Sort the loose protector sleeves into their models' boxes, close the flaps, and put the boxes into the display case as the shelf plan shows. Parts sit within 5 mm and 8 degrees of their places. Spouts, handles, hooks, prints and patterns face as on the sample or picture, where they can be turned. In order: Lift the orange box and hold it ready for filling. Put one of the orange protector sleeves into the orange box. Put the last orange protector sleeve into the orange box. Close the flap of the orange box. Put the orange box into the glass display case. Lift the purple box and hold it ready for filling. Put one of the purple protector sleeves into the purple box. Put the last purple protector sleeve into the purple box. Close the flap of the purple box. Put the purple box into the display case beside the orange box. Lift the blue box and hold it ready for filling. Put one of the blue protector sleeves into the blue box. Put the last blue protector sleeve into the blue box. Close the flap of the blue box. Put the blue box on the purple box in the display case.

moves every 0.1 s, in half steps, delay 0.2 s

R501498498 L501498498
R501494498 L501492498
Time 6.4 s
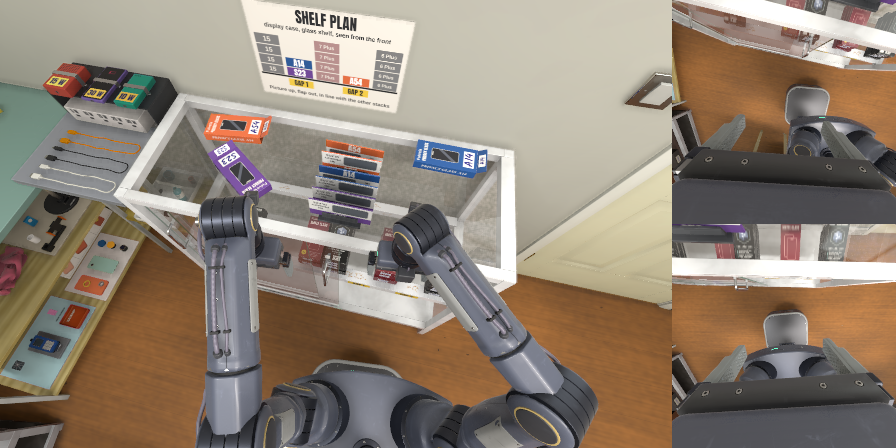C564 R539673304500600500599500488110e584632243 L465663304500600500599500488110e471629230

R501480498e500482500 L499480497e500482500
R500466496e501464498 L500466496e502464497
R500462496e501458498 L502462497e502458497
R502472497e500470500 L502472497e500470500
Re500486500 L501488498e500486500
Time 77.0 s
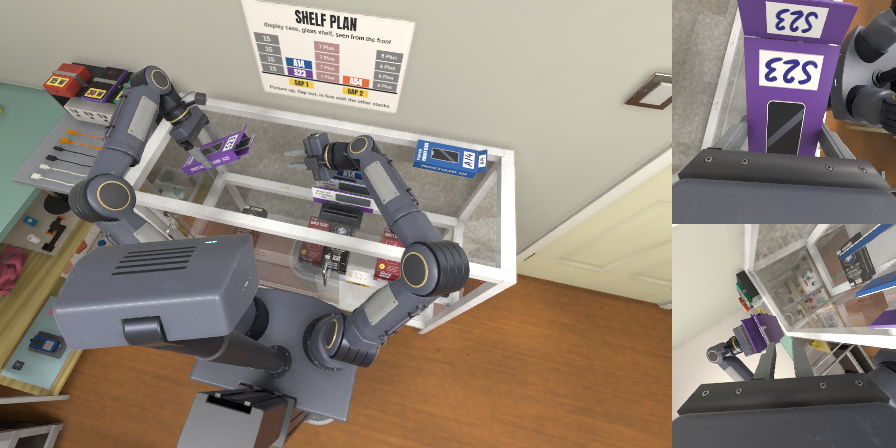C564 R473670383415544528523580444023e548631294 L415683397542588478489481402092e383638332

R581516473467512513500
R581516473467512513500
R581514473467512513500
R581514473467512513500
R583516472464512514500
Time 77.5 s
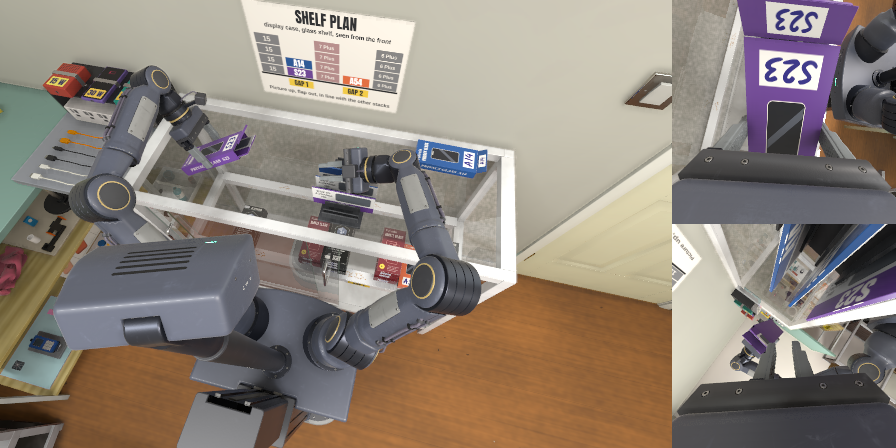C564 R495675376412540525506560421023e551631286 L415683397542588478489481402092e383638332

R581516473466510515500
R580516474467510513500
R581516473467512513500
R583516472466512515500
R578514473467512513500
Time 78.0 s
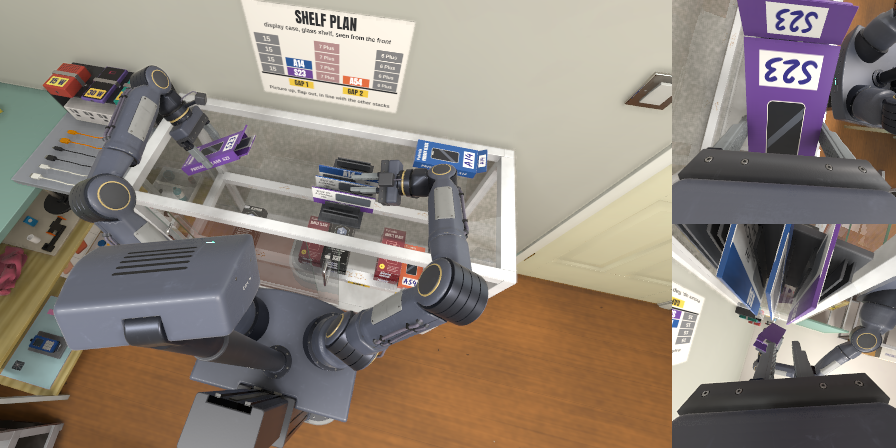C564 R517679369409536522490532406023e553632284 L415683397541588478489481402092e383638332

R576514477470510513500
R566512478472508512500
R544508484482506508500
R524504491491504504500
R508500493495502501500
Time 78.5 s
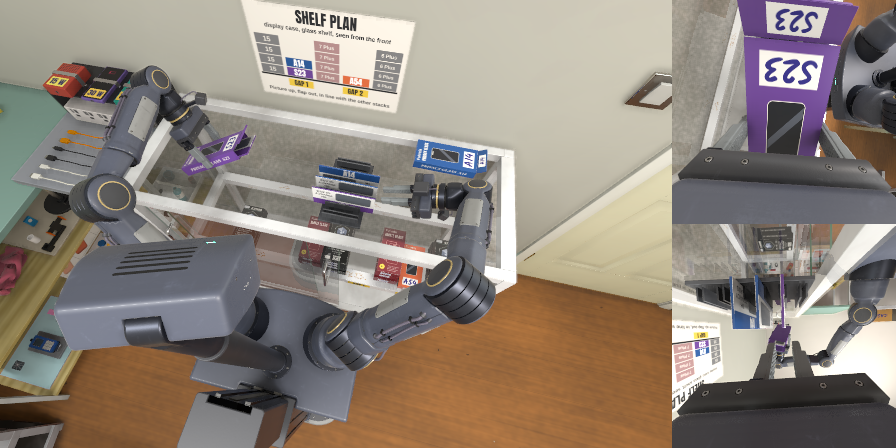C564 R537683363408531522478503403023e558634285 L415683397541588478489481402092e383638332

R504500498
hold
hold
hold
R494508499
R487518499
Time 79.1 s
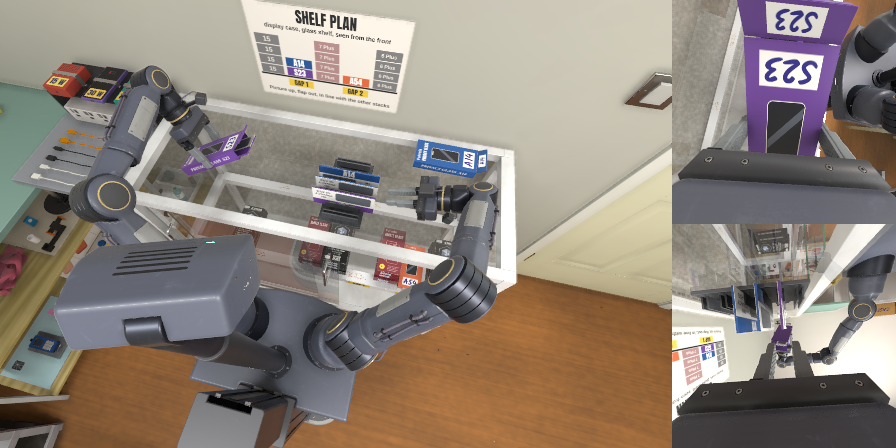C564 R539683362407531522477500403023e559635285 L415683397541588478489481402092e383638332

R477528503502498501500
R469534505
R465532508
R464526507
R467518504
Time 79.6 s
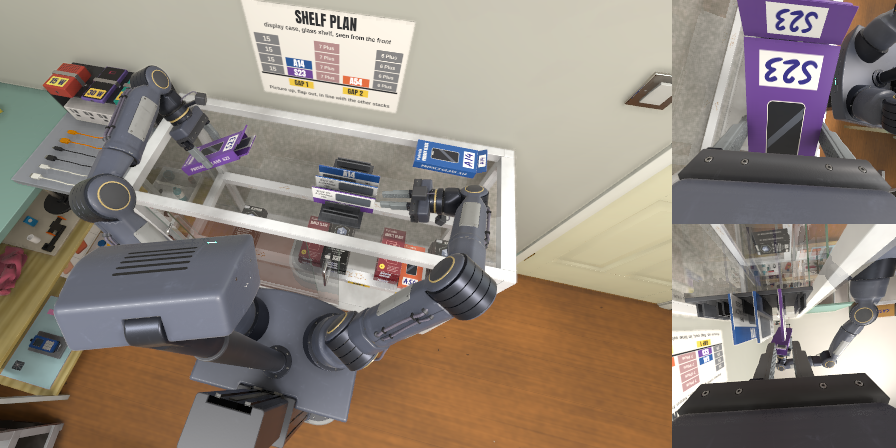C564 R534689363407530521478500403023e559636287 L415683397541588478489481402092e383638332

R473512503
R483506502
hold
hold
R499498497500500500478
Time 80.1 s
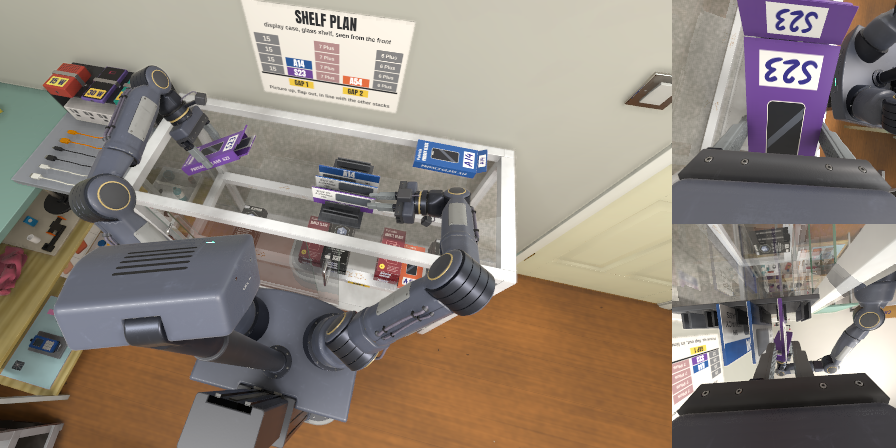C564 R527694365407530521478500403023e559636289 L415683397541588478489481402092e383638332

hold
hold
hold
hold
hold
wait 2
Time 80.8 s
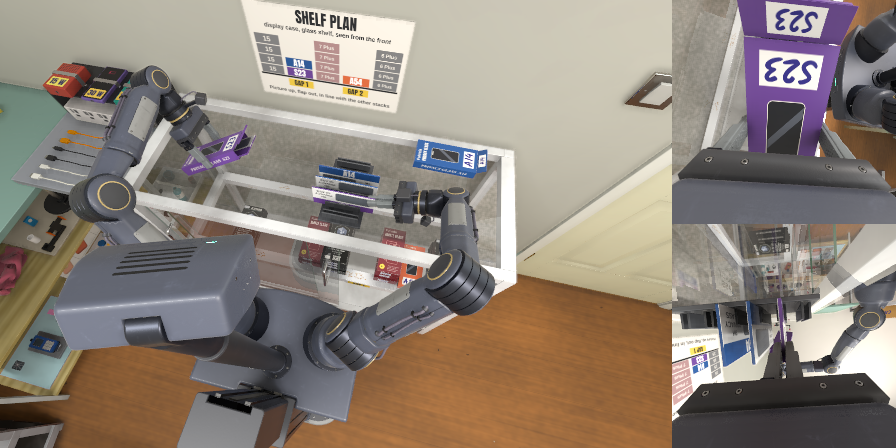C564 R526694365407530521478500403005e559636289 L415683397541588478489481402092e383638332

R501496498
R501482498
R499464497
R498436496501500498500
R497414498
R492408502508496498500
R487422506514494496500
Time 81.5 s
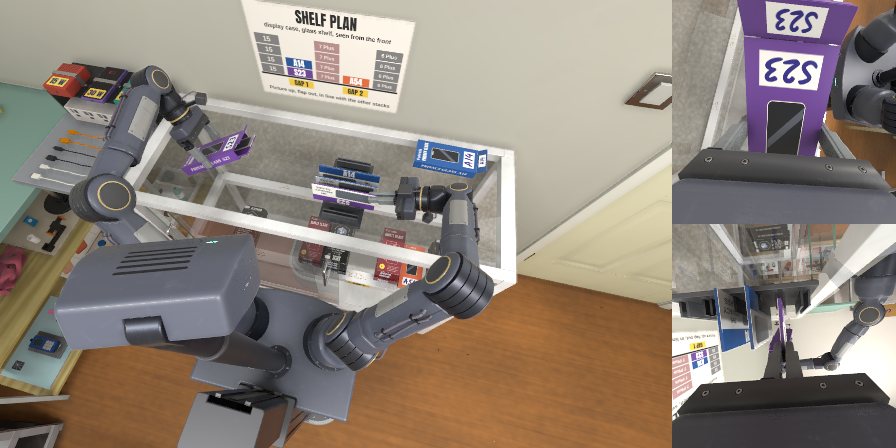C564 R527687365407531522477500403005e557634286 L415683397541588478489481402092e383638332

R477440512522492494500
R468460516528490491500
R463472520532486488500
R463474520534486490500
R463476520535486488500
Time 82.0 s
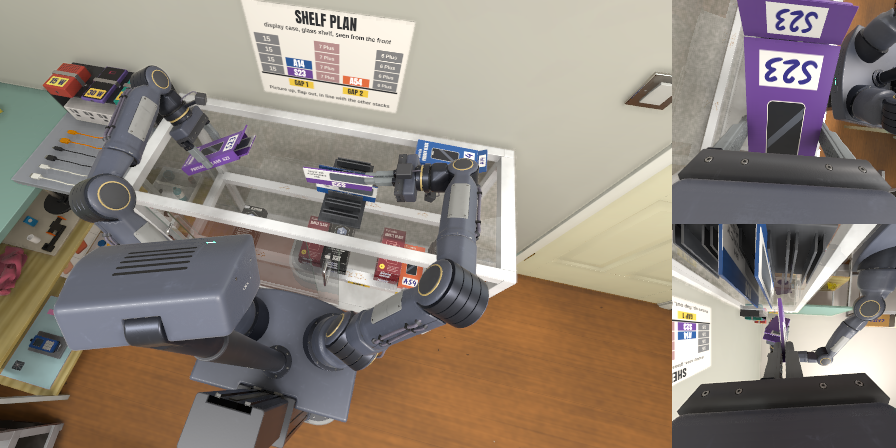C564 R522668368408533521484516403005e553631283 L415683397541588478489481402092e383638332

R464476518535488488500
R463476520535488488500
R463476520534486490500
R465476521534486490500
R465476521535486488500
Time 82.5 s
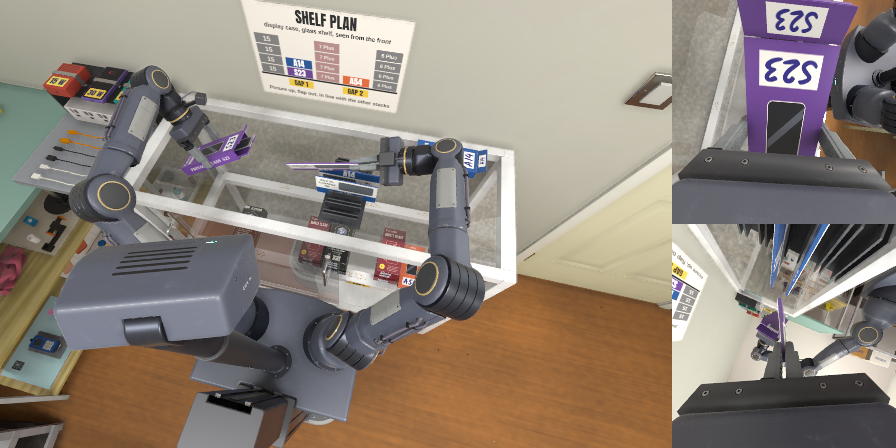C564 R512662374409537520500547412005e552631285 L415683397541588478489481402092e383638332

R465476521535488488500
R463476520535486488500
R463476520533486487500
R465474521532488488500
R463474520534488490500
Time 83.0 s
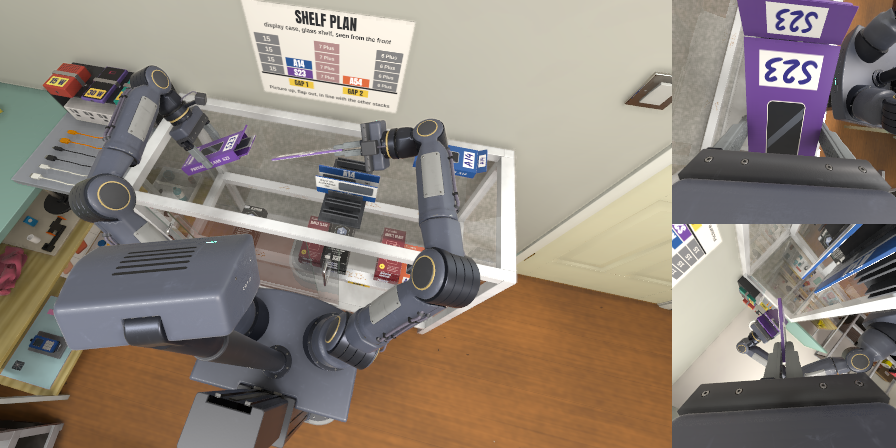C564 R502656381411541520517571432005e551632290 L415683397541588478489481402092e383638332

R463476520535486488500
R463476520535486488500
R465476521534488490500
R469478517531490490500
R477482512523490492500
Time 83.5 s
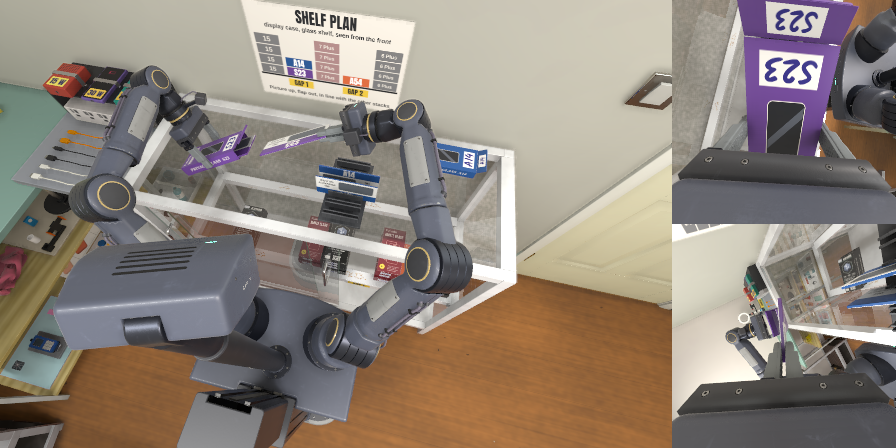C564 R492650387413545522533585459005e549633296 L415683397541588478489481402092e383638332

R487488506514494496500
R494494503506498497500
R498496499503500499500
hold
hold
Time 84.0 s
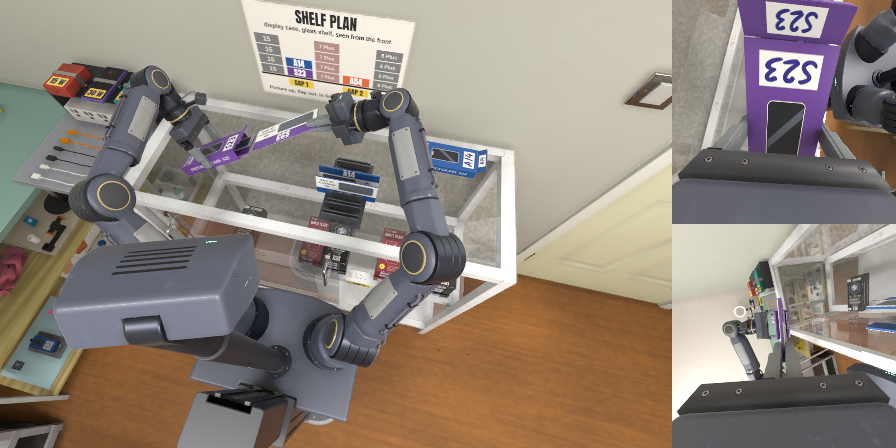C564 R487646391415546525541589478005e548633300 L415683397541588478489481402092e383638332

hold
hold
R502500497
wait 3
R494502499500498500500
R483508502499496502500
R469516505497494501500e501512531
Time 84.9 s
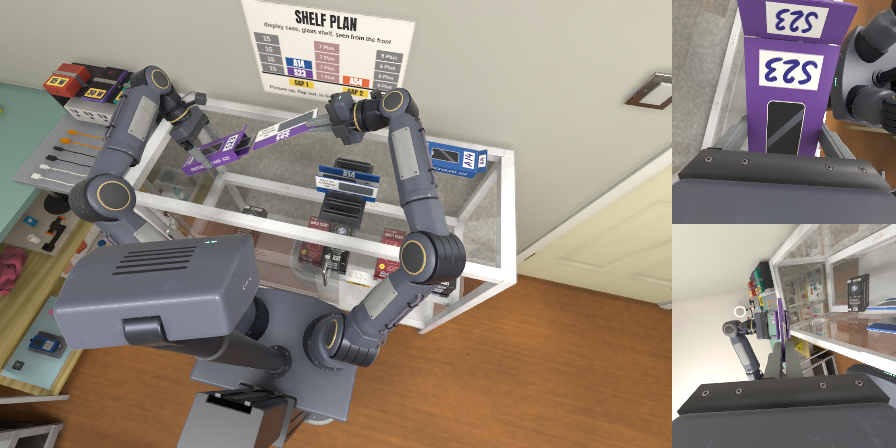C564 R487646391414545525541589478005e548633300 L415683397541588478489481402092e383638332

R460520509496492502500
R462520513496492502500
R468516512
R477512512500498500500
R484510512 L500498496
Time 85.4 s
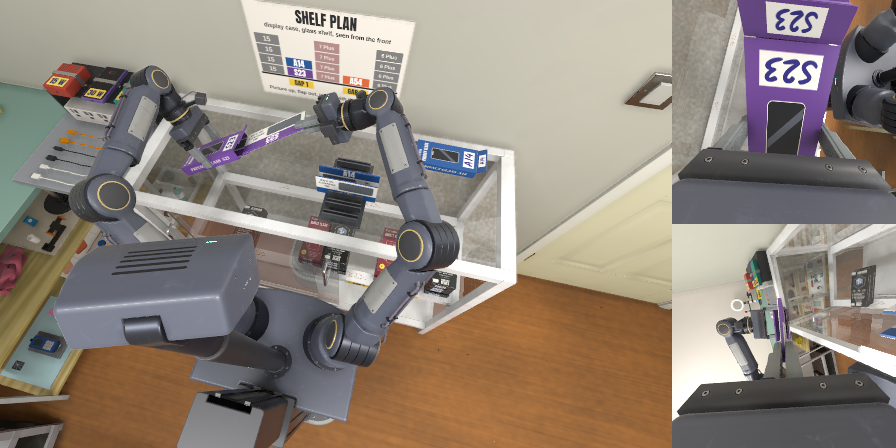C564 R477651394412545518541589478005e547636308 L415683397541588478489481402092e383638332

R487508511
R486508508
R484508500503504499500
R480506491504508498500
R470508480506512497500
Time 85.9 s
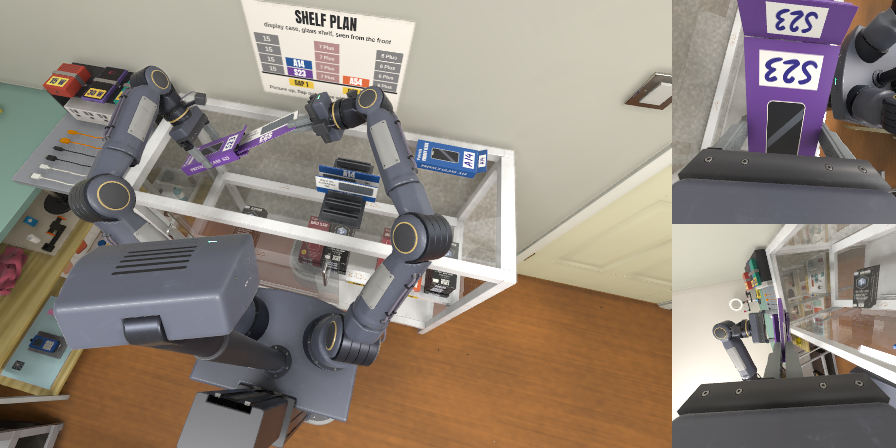C564 R473654397412545517541588478005e545638311 L415683397541588478490480402092e383638332

R459512474506516497500
R447518472506516497500
R436526475506512497500
R424534484504508498500
R420540491
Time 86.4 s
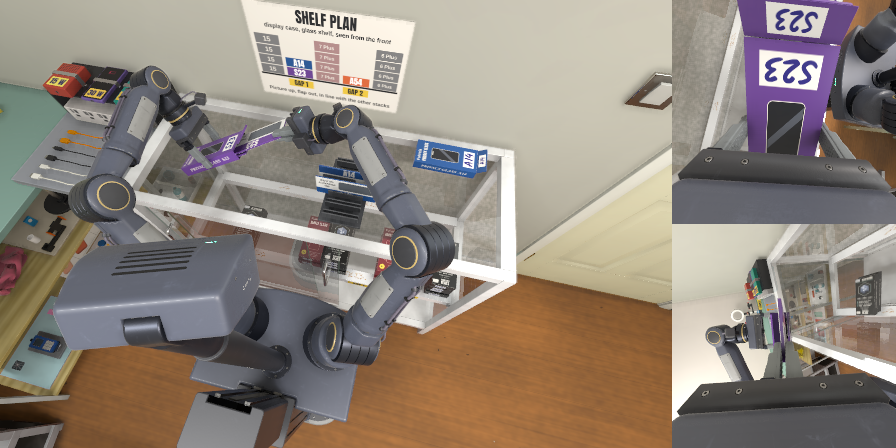C564 R460659391417546531541589478005e543632303 L415683397542588478489481402092e383638332

R422540494
R431534495
R449524496
R468514495502500501510
R486506496502500501508
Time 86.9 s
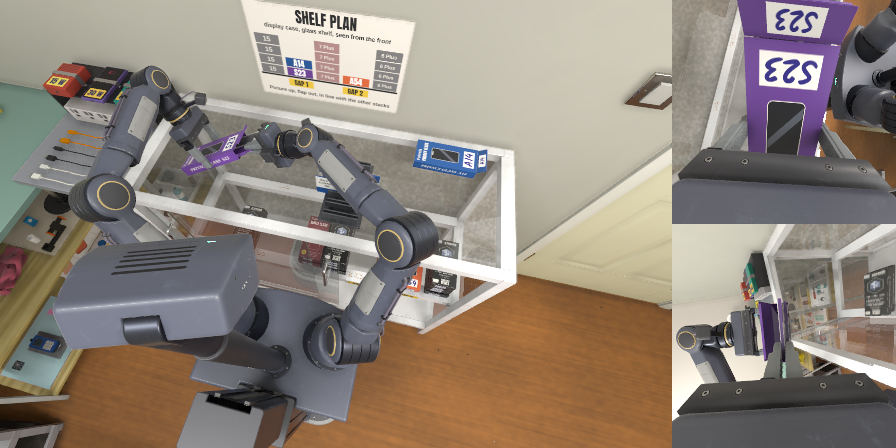C564 R442668391418547532541588477005e537633308 L415683397541588478489481403092e383638332

hold
hold
hold
R514492496
R528484495498500499537 L503498495
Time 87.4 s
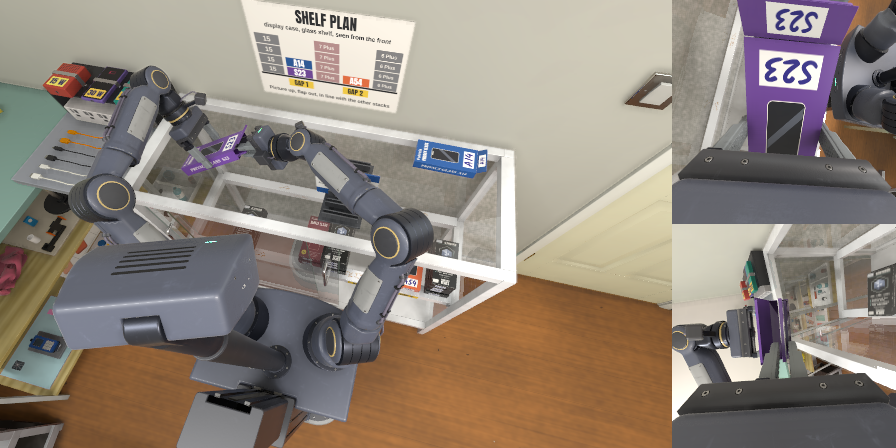C564 R439669391417546533541589478013e535633310 L415683397542588478489481402092e383638332

R546468492499498495500 L512498491500502496500
R554456487499498490500 L528498484502504489500
R551448476496498484500 L548498472502506480500
R544444468495498476500 L569496461503508471500
R535442463494498471500 L582496455501510466500
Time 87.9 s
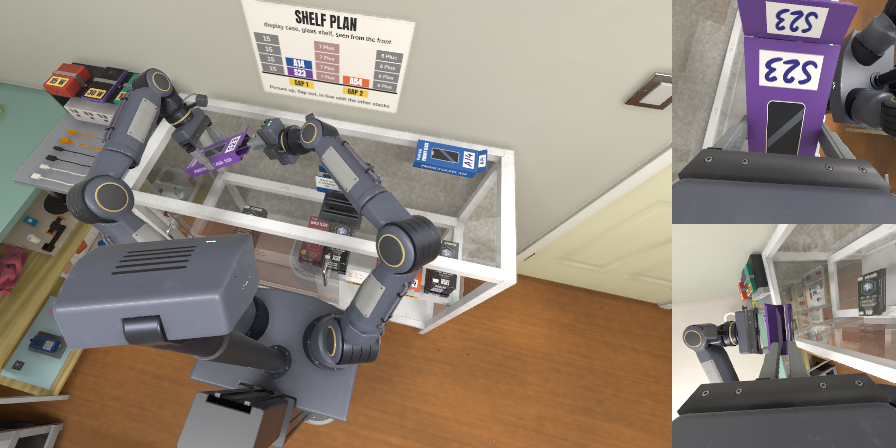C564 R449662389420551531545586477018e537631305 L419683395546586478487482403092e383638331

R529446461491498467500 L585496452500512463500
R524452463490498466500 L587494453500512463500
R520458465490498466500 L585494452500510463500
R515462467488500468500 L589494450501510462500
R512470468488500468500 L584494451501510462500
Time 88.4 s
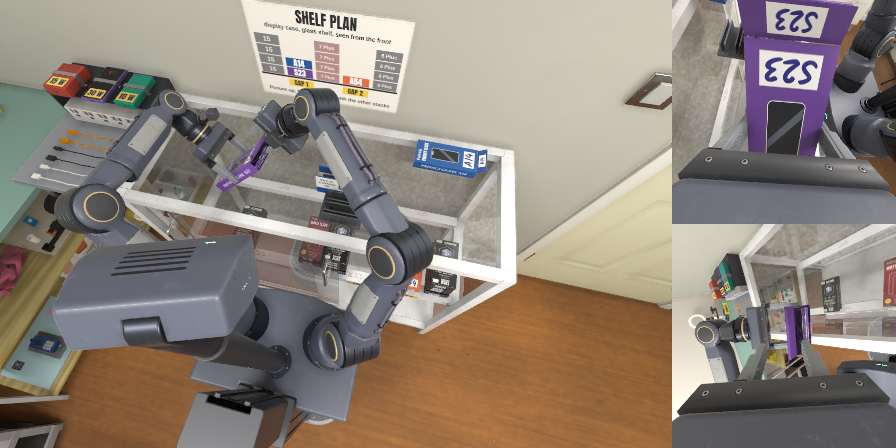C564 R457648380437573525568568472050e532628300 L440683384568568472472489405092e382635324

R510476471489502471500 L573494457501510466500
R507482476491502476500 L563496463500510472500
R505490484495500485500 L543496474501506482500
R503496490498500492500 L522496485502502489500
L511498493
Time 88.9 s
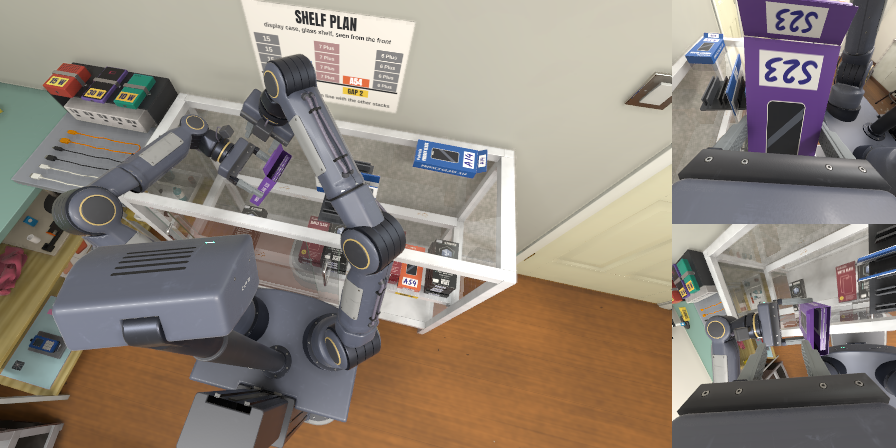C564 R459642373457589518582546466050e521628305 L460682373582546466462499407092e382634323

R501498494498500499500 L505498496
R502498497
hold
hold
hold
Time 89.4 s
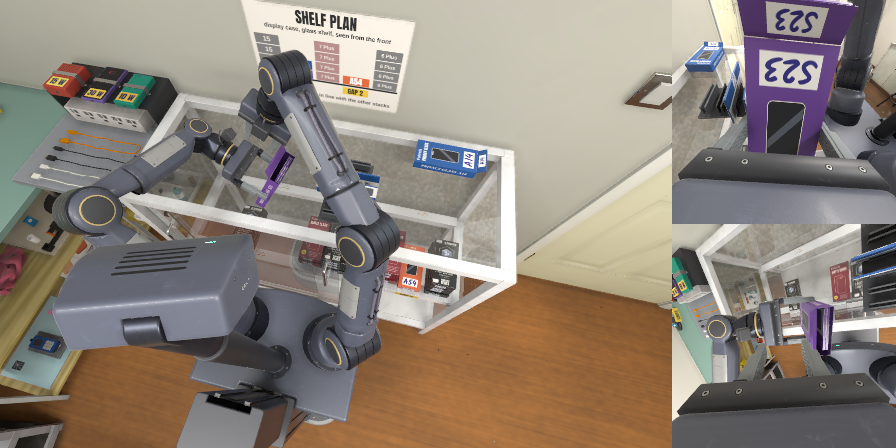C564 R459641373460590517583544465050e519629306 L462682372583543466462501408092e382634323

R498506496502500501500
R494516499
R490528501502500501500
R489536503
R499534497
R514528492
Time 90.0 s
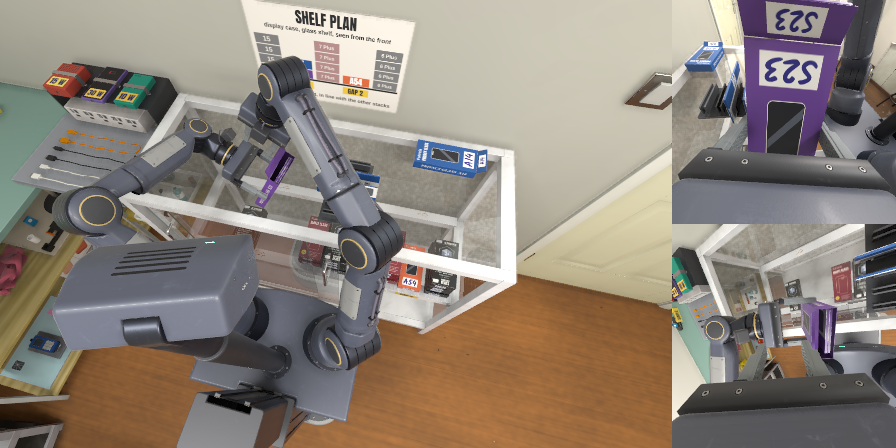C564 R458645373459590517583544466050e520628305 L462682372583543466462501408092e382634323

R530522485
R542520480
R547522479
R547524479
R536526482
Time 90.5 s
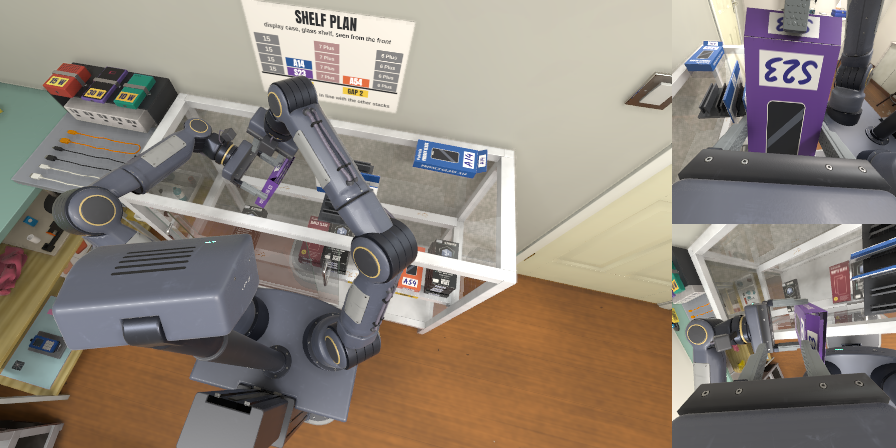C564 R462653371459590518583545466050e527627299 L462682372583544466462501408092e382634323

R525528489
R506530497
R495532501
R488526500
R491518499
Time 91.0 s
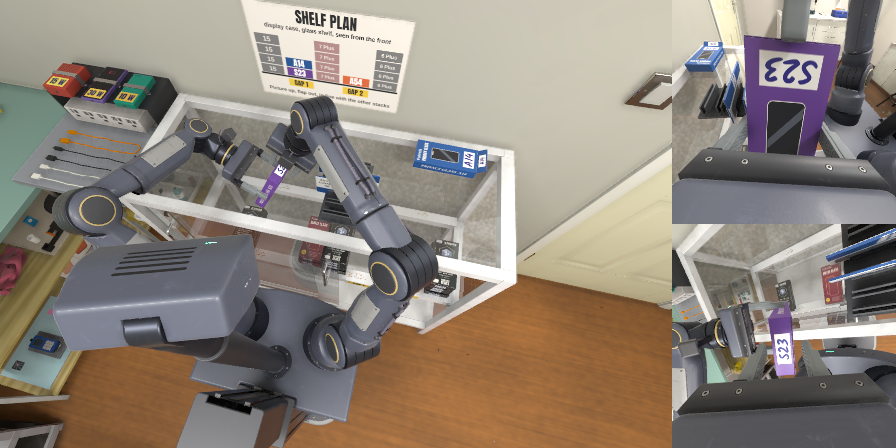C564 R470660368459590518583545466050e533626292 L462682372583543466462501408092e382634323

R494506499
hold
hold
R502500497500500500475
hold
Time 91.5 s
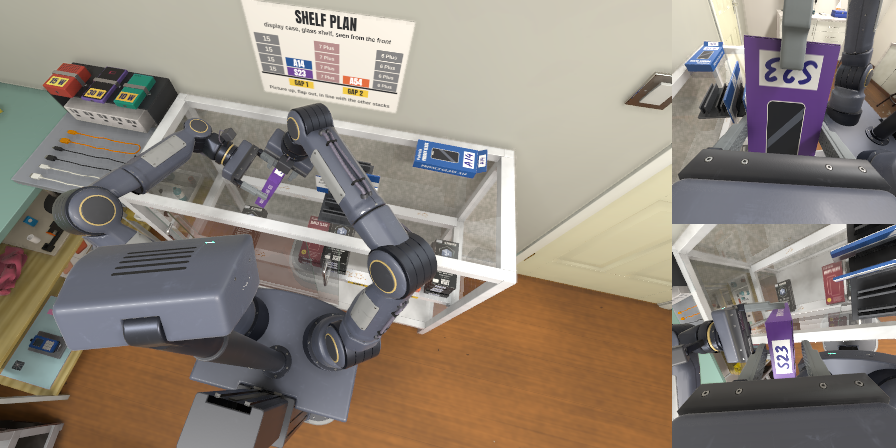C564 R468664369459590517583544466050e532626293 L462682372583543466462501408092e382634323

hold
hold
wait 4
R502498497500500500493
R502498497500500500504
hold
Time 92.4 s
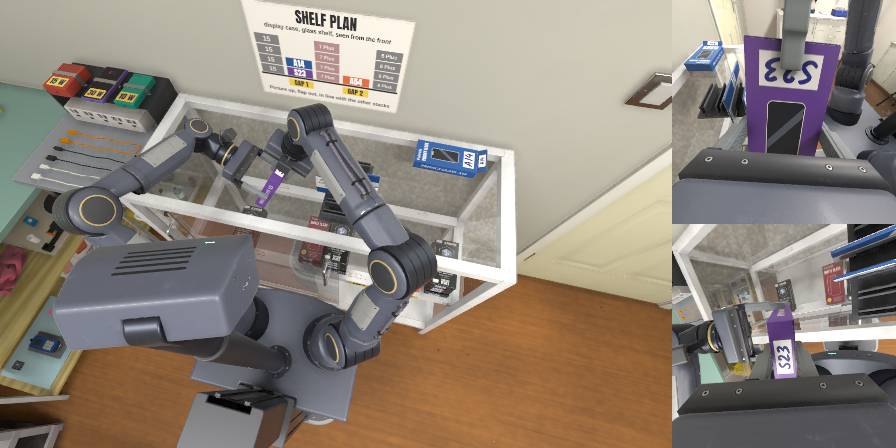C564 R468664369459589518583545466030e532626293 L462682372583544466462501408092e382634323

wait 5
L499498497501500498518
hold
hold
R502498497500500500500
R501498498
hold
L496496500
